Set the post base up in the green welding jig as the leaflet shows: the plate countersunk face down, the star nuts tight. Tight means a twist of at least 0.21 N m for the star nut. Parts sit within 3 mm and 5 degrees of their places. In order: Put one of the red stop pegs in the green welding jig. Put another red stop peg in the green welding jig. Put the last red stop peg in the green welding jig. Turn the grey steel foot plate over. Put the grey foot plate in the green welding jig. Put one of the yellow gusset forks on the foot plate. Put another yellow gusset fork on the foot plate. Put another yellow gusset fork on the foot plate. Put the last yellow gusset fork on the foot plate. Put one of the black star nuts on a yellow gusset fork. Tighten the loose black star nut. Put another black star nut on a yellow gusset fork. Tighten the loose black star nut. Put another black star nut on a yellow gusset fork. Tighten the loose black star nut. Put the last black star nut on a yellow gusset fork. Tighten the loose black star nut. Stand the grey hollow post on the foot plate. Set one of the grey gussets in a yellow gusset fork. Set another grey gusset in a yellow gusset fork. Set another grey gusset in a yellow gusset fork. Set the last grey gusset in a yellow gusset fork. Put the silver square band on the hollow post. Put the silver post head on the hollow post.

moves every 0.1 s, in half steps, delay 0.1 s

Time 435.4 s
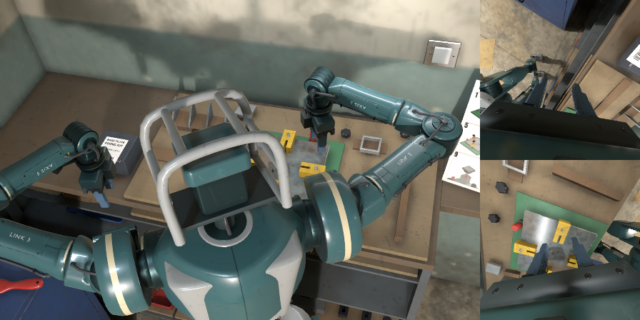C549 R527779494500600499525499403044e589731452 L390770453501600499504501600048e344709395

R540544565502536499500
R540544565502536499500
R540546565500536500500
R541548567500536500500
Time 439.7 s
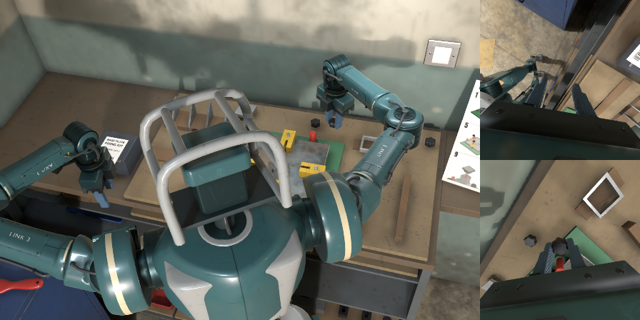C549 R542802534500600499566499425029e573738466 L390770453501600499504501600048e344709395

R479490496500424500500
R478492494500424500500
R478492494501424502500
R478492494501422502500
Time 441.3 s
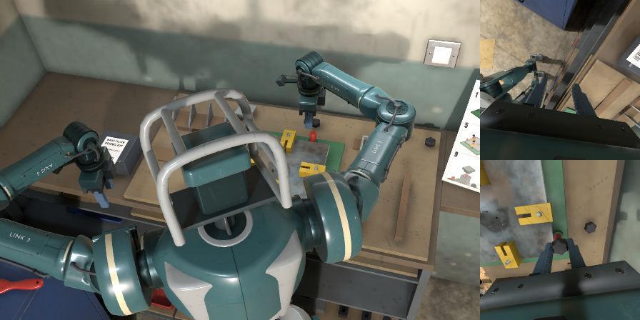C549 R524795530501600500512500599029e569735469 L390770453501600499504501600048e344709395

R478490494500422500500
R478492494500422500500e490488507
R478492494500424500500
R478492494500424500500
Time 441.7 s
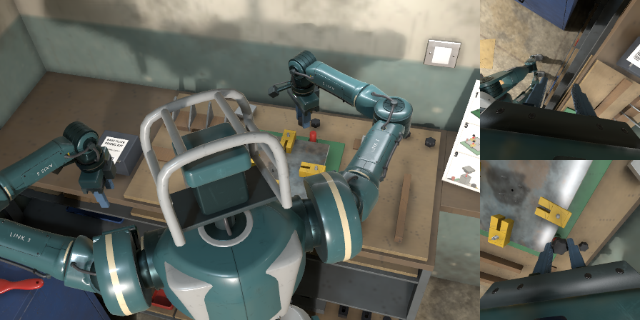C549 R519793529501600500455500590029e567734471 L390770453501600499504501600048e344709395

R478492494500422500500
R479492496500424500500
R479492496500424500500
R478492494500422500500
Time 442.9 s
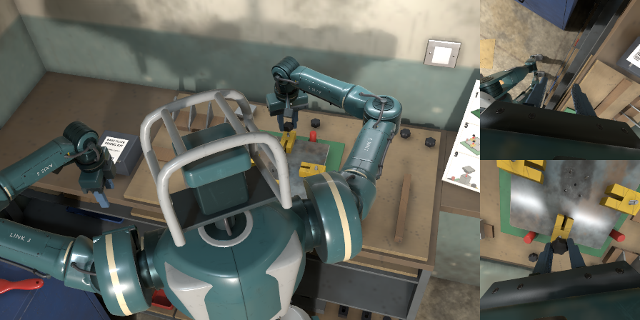C549 R508795526500600500402500478029e562735473 L390770453501600499504501600048e344709395

hold
R500502500
R500508500
R500512500
R500512500
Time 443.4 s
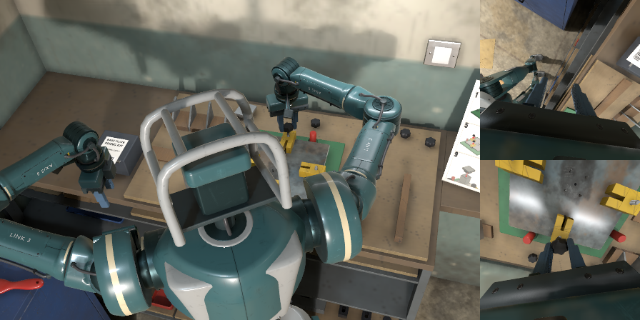C549 R508796526500600500402500478029e562736473 L390770453501600499504501600048e344709394

R500510500
R500510500
R500512500
R500512500
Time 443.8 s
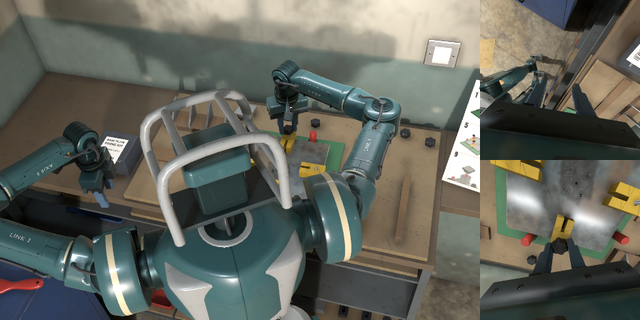C549 R508798526500600500402500478029e562737473 L390770453501600499504501600048e344709394

R500512500
R500510500
R500500500
hold
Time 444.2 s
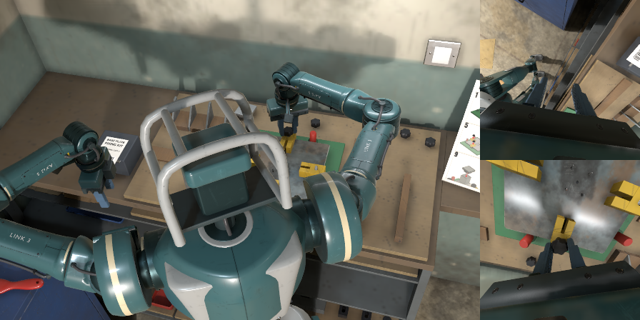C549 R508800526500600500402500478029e562737473 L390770453501600499504501600048e344709394

hold
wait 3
R500500500500546500500
R500500500500592500500
R500500500500610500500
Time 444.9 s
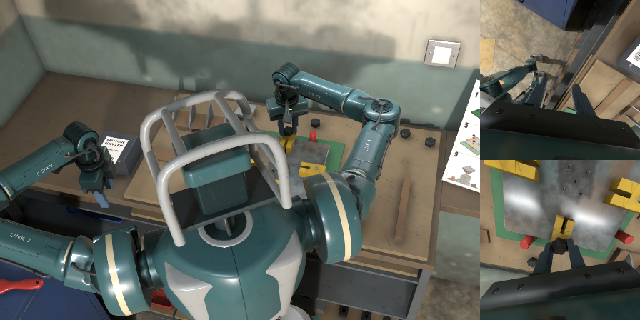C549 R508800526500600500400500491029e562738473 L390770453501600499504501600048e344709394

R500500500500610500500
R500500500500612500500
R500500500500612500500
R500500500500612500500
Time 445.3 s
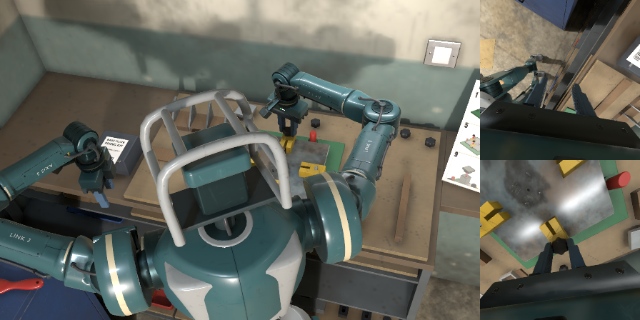C549 R508800526500600500425500567029e562738473 L390770453501600499504501600048e344709394

R500500500500612500500
R500500500500612500500
R500500500500612500500
R500500500501610502500e503498498
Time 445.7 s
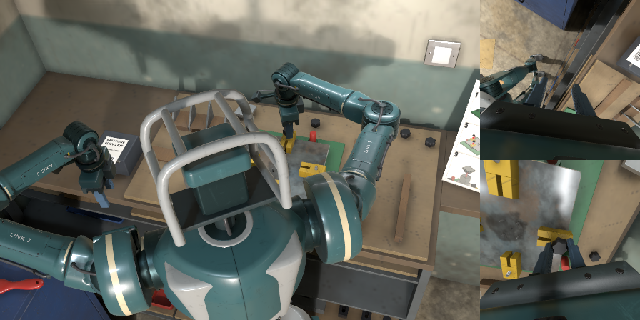C549 R508800526501600500499500600029e561739473 L390770453501600499504501600048e344709394

R500500500501612502500
R500500500500612500500
R500500500500612500500
R500500500500612500500
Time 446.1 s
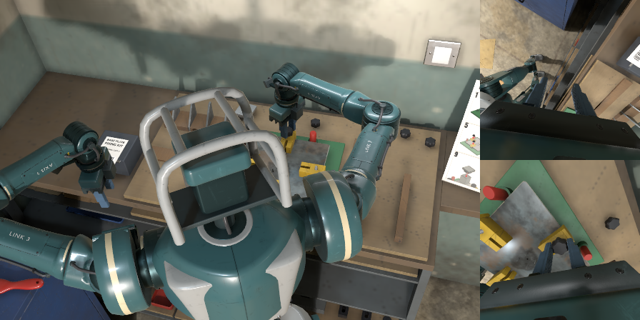C549 R508800526501600500566499576029e561739473 L390770453501600499504501600048e344708395

R500500500500612500500
R500500500502612499500
R500500500500612500500e500500500
R500500500500612500500
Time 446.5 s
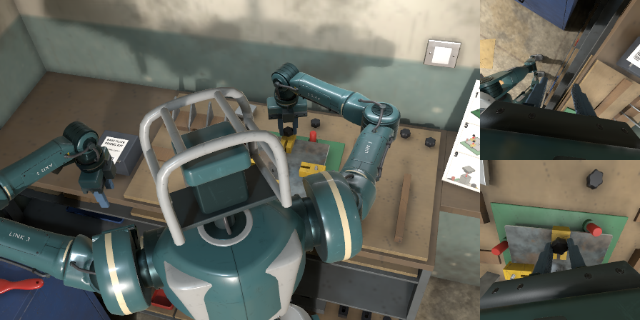C549 R508800526501600500600499492029e561740473 L390770453501600499504501600048e344708395

R500500500502612499500
R500500500500612500500
R500502500500612500500
R500502500502612499500
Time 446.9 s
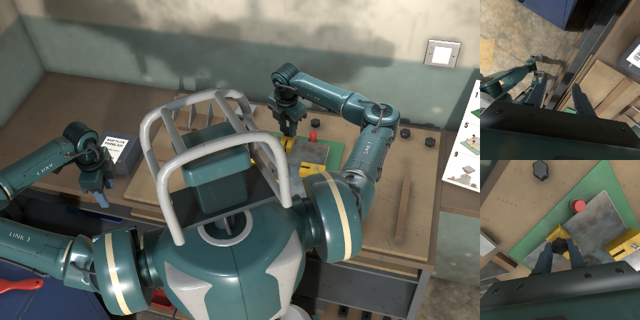C549 R508800526501600500561499421029e561741473 L390770453501600499504501600048e344709395

R500502500500612500500e502500499
R500502500501612502500
R500502500503604500500
R500502500500564500500
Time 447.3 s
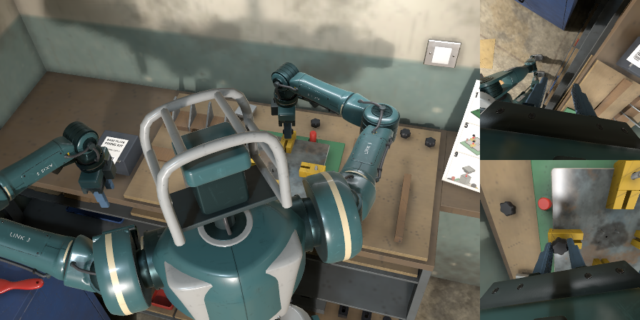C549 R508800526501600500483500401029e561741473 L390770453501600499504501600048e344709395

R500500500500524500500
hold
hold
R500502500500454500514
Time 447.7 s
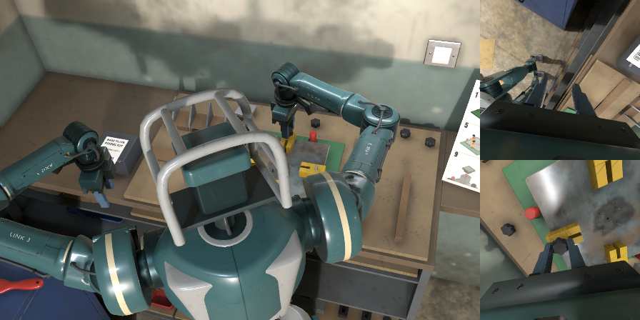C549 R508800526501600500455500411029e561742473 L390770453501600499504501600048e344709395

R500502500500408500509
R500502500500390500500
R500498500500390500500
R500498500500390500500
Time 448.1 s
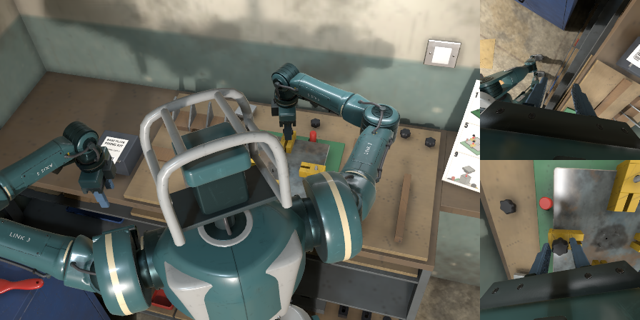C549 R508801526501600500497500400038e561742473 L390770453501600499504501600048e344709395

R500500500500388500500
R500500500500388500500
R500500500500390500500e501488502
R500500500500390500500
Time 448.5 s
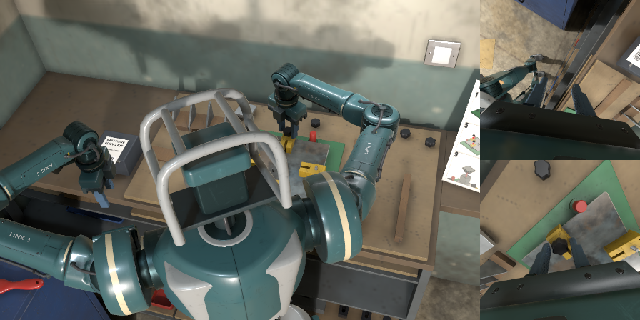C549 R508800526501600500578499438038e561741473 L390770453501600499504501600048e344709395

R500498500500388500500
R500498500500388500500
R501500502500390500500
R501500502500390500500
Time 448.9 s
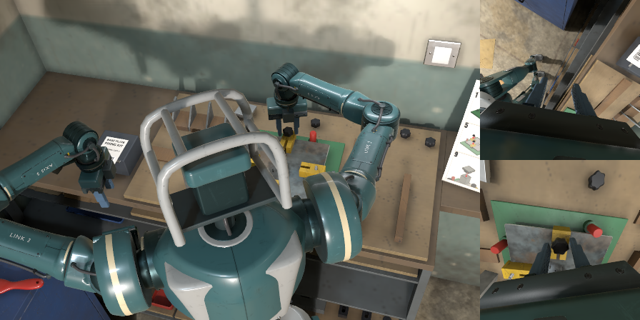C549 R508800526501600500599499516038e561740473 L390770453501600499504501600048e344709394

R500500500500390500500
R500500500500388500500
R500500500500388500500
R500500500500390500500
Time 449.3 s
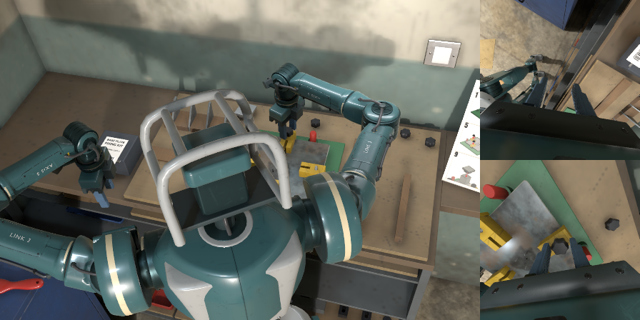C549 R508800526501600500556499583038e561739473 L390770453501600499504501600048e344709394

R500500500500390500500
R500500500500388500500
R500500500499388498500e500490500
R502502499499390498500
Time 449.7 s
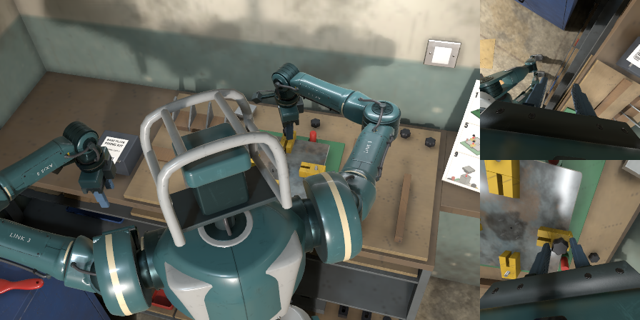C549 R508800526500600501476500597038e562739473 L390770453501600499504501600048e344709394

R500500500500390500500
R500500500500390500500
R500500500500388500500
R500500500499388498500
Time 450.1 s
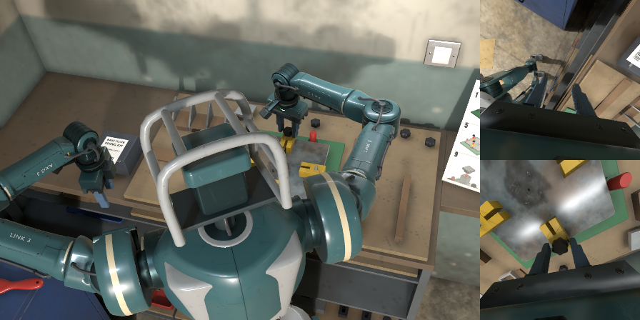C549 R508800526501600501413500549038e562738473 L390770453501600499504501600048e344709394

R500500500499388498500
R500500500500390500500
R500500500500396500500
R500500500500434500500
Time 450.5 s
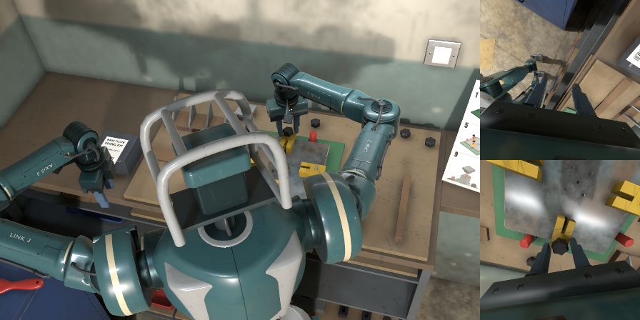C549 R508800526501600500402501478038e562738473 L390770453501600499504501600048e344709394

hold
hold
hold
R500500500500546500482
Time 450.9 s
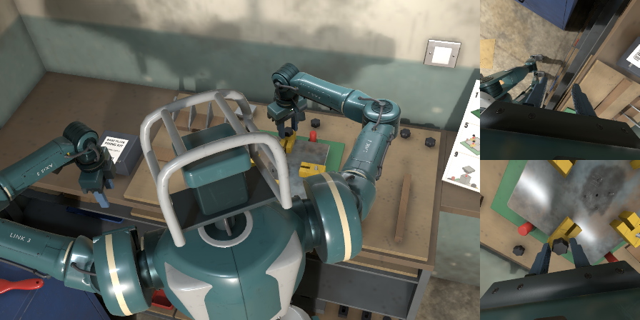C549 R508800526501600500418501443038e562738473 L390770453501600499504501600048e344709394

R500500500500592500500
R500500500500610500500e498496501
R500500500500610500500
R500500500500610500500
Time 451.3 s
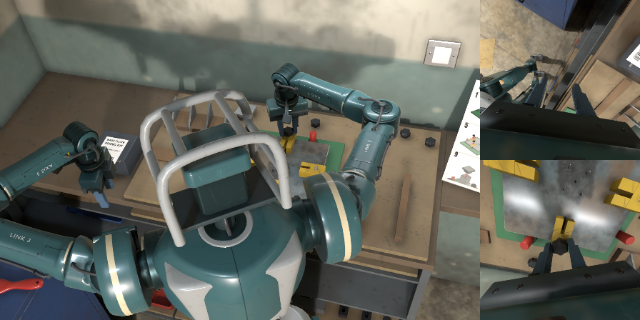C549 R508800526501600500400501493030e561738473 L390770453501600499504501600048e344709394

R500500500500612500500
R500500500500612500500
R500500500501612502500
R500500500501612502500
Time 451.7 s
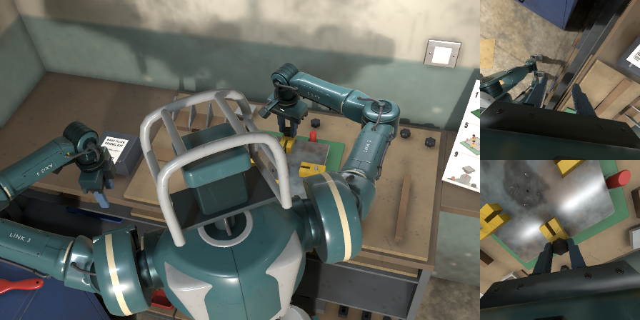C549 R508800526501600500427501568029e561738473 L390770453501600499504501600048e344709394

R500500500500610500500
R500500500502610499500
R500500500502612499500
R502500499501612502500e503494500
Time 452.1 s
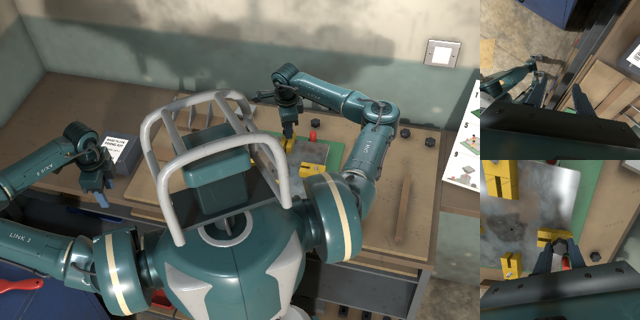C549 R508800526501600500500500600029e561739473 L390770453501600499504501600048e344709395

R502500499503612500500
R502500499502610499500
R502500499500610500500
R502500499500612500500
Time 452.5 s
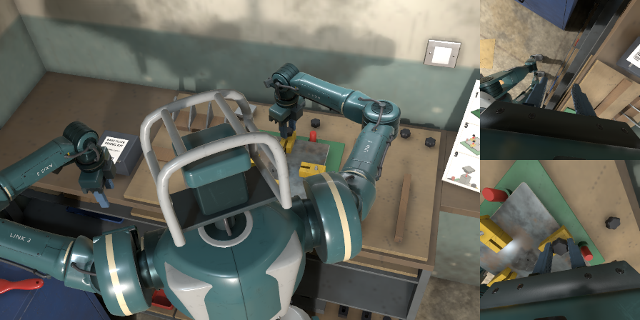C549 R508800526500600500567500575029e562739473 L390770453501600499504501600048e344709394

R502500499500612500500
R502500499500612500500
R500500500500612500500
R500500500500610500500
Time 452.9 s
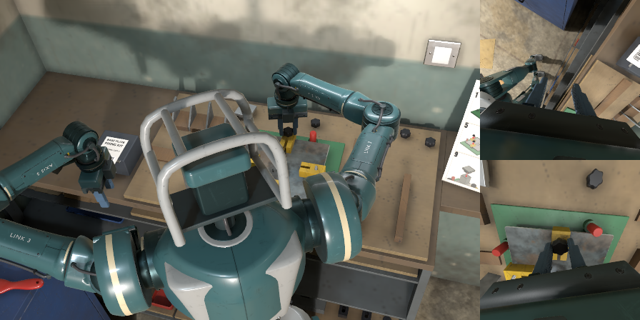C549 R508800526500600500600500491029e562740473 L390770453501600499504501600048e344709394

R500500500500610500500
R500500500500612500500
R500500500500612500500
R500500500500612500500
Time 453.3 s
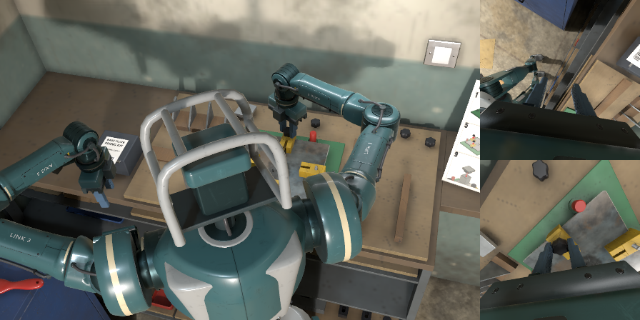C549 R508801526501600500561500421029e561741473 L390770453501600499504501600048e344709394

R500500500500610500500
R500500500500610500500
R500500500502604499500e502498499
R500500500502566499500
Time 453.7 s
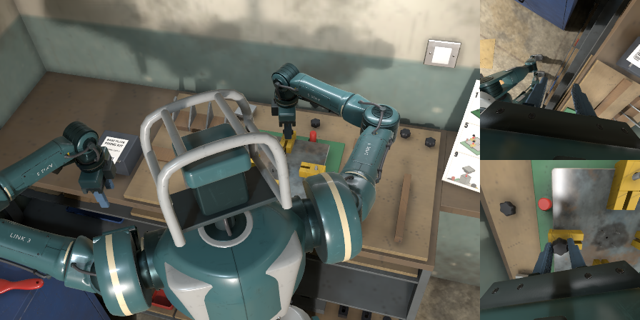C549 R508801526501600500494500400029e561742473 L390770453501600499504501600048e344709394

R500500500500524500500
hold
hold
R500500500501454502515
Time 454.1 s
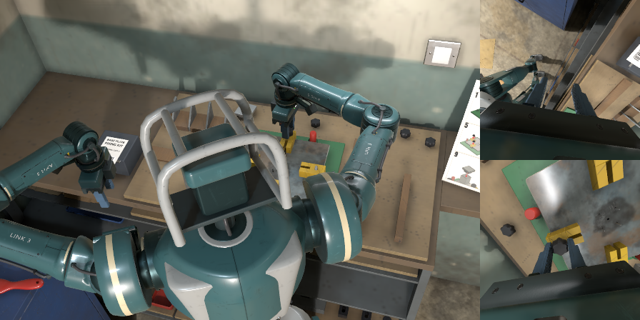C549 R508801526501600500455500411029e561742473 L390770453501600499504501600048e344709394

R500500500501408502509
R500500500502390499500
R500500500502390499500
R500500500500390500500
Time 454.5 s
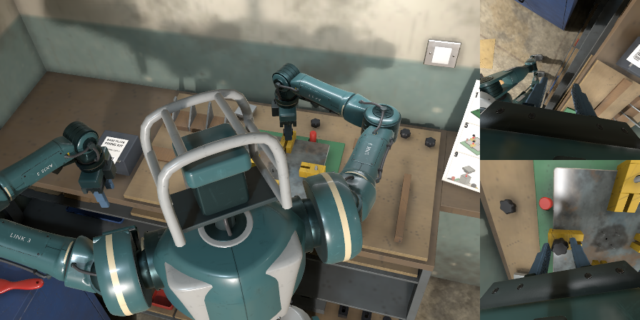C549 R508801526500600500497500400038e562741473 L390770453501600499504501600048e344709394

R500500500500390500500
R500500500500388500500
R500500500500388500500e500492500
R500500500500388500500
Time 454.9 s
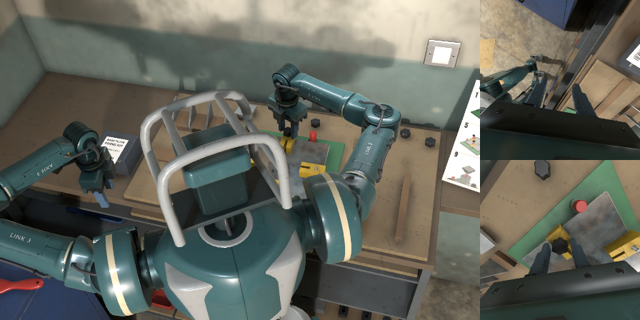C549 R508801526500600500571500430038e562741473 L390770453501600499504501600048e344709394

R500500500500390500500
R500502500500390500500
R500500500500388500500
R500500500500388500500
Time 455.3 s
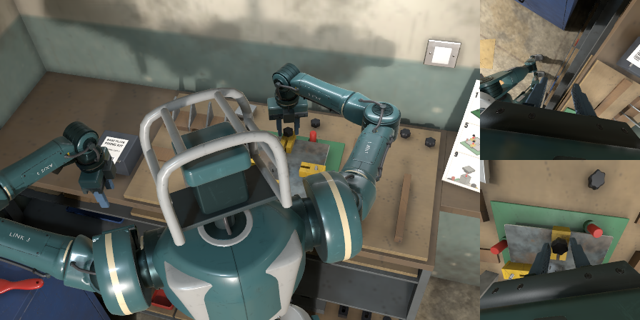C549 R508801526500600500599500515038e562740473 L390770453501600499504501600048e344709395

R500500500500390500500
R500500500500390500500
R500500500500388500500
R500500500500388500500
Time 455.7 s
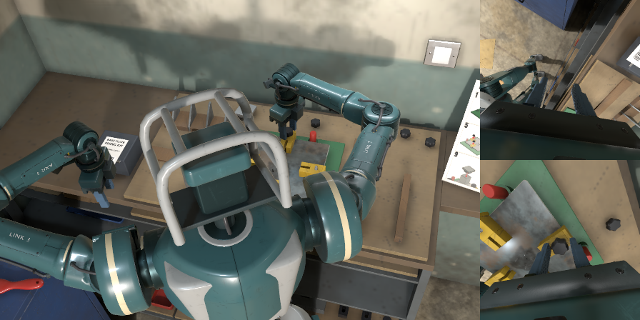C549 R508801526500600500556500583038e561740473 L390770453501600499504501600048e344709395

R500500500500388500500
R500500500500390500500e500488503
R500500500500390500500
R500498500500390500500
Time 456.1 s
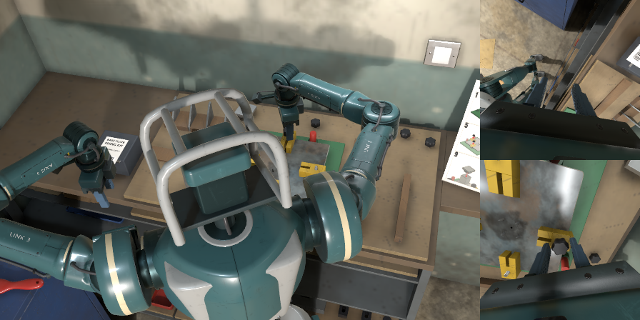C549 R508801526501600500477501597038e561739473 L390770453501600499504501600048e344709394

R500498500500388500500
R500500500500388500500
R500502500500388500500
R500500500500390500500
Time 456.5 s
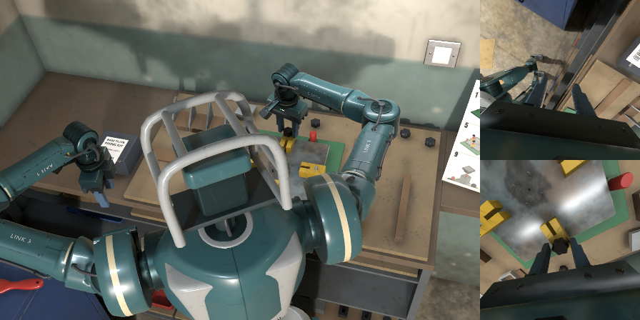C549 R508801526501600500413501549038e561738473 L390770453501600499504501600048e344710394

R500500500500390500500
R500500500500388500500
R500500500499396498500
R500500500499436498500
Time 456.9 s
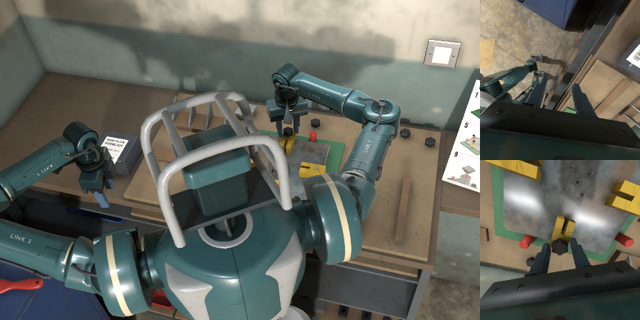C549 R508801526501600500405501469038e562738473 L390770453501600499504501600048e344710394

R500500500500476500500
hold
hold
R500500500500546500481
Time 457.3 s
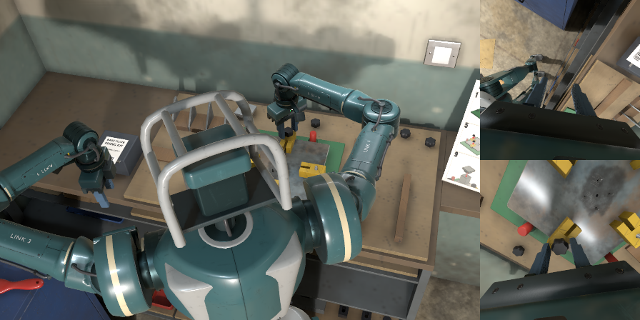C549 R508801526501600500418501442038e561738473 L390770453501600499504501600048e344710394

R500500500500592500500
R500500500500610500500e497494502
R500502500500612500500
R500502500500612500500
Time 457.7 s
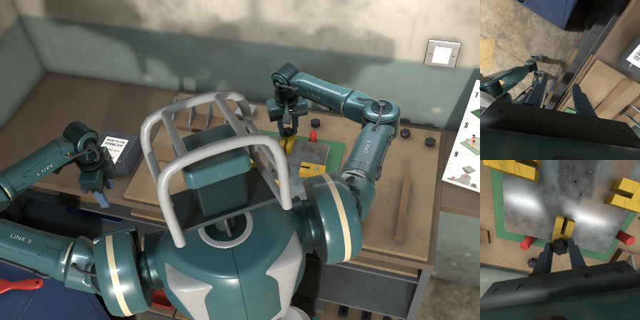C549 R508801526501600500400501492029e561738473 L390770453501600499504501600048e344709394

R500500500500612500500
R500500500500610500500
R500500500500610500500
R500500500500612500500
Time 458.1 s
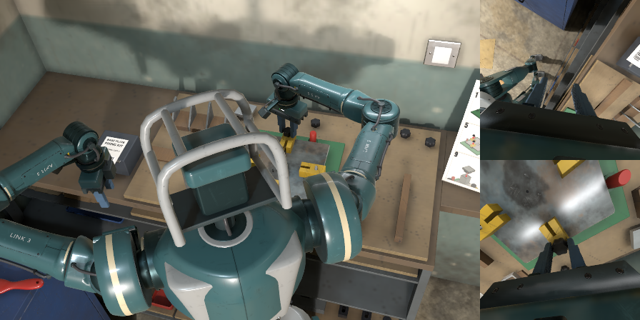C549 R508801526501600500427501568029e561738473 L390770453501600499504501600048e344709394

R500500500500612500500
R502500499500612500500
R502502499500610500500
R502500499500610500500
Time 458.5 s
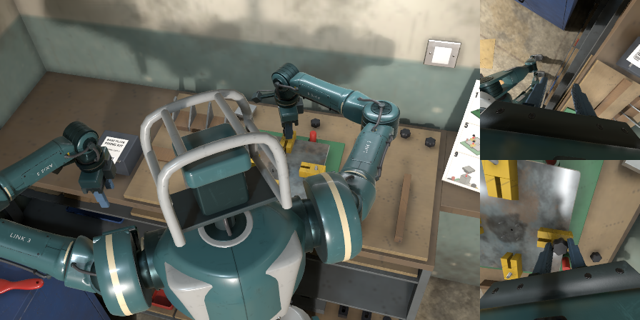C549 R508801526501600500491501600029e561739473 L390770453501600499504501600048e344709394

R502500499500612500500
R502500499500612500500
R502500499500612500500e502498499
R502500499500612500500
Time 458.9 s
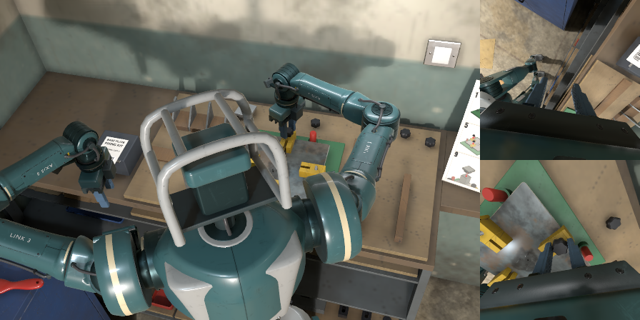C549 R508801526500600500567500575029e561740473 L390770453501600499504501600048e344709394

R502500499500610500500
R502500499500610500500
R499500498500610500500
R499502498500612500500
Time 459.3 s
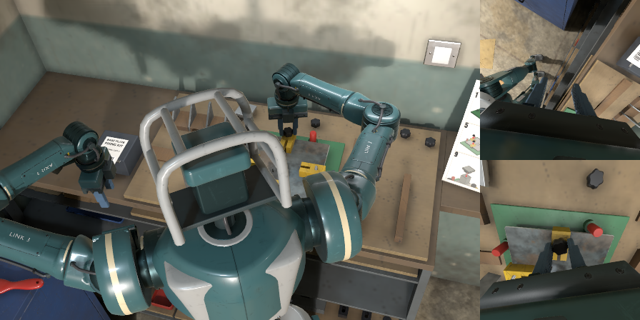C549 R508801526500600500600500501029e562740473 L390770453501600499504501600048e344709395

R499502498500612500500
R499500498500612500500
R499500498500610500500e502498499
R499500498500612500500
